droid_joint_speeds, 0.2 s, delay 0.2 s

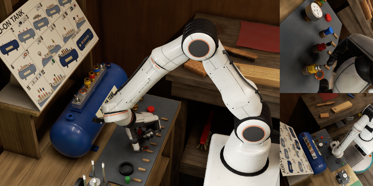R joints -4 28 118 -54 77 99, 438 -77 37, -31 10 -94, -20 -98 -4, 22, tips 24 36 154, 24 98 156, 9 61 106, -14 57 94, -30 55 85. Torso joints 490. Base. Camera 187 1088 1263, 18 -76 -63, -97 -24 1

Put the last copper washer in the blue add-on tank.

[0.00, 0.10, -0.01, 0.01, -0.10, 0.09, 0.89, 0.003, 0.017, 0.000, 0.000, -0.019, 0.000, 0.000, 0.000, 0.000, 0.000, 0.000, 0.000, 0.000, 0.000, 0.000, 0.000, 0.000, 0.000, 0.00]
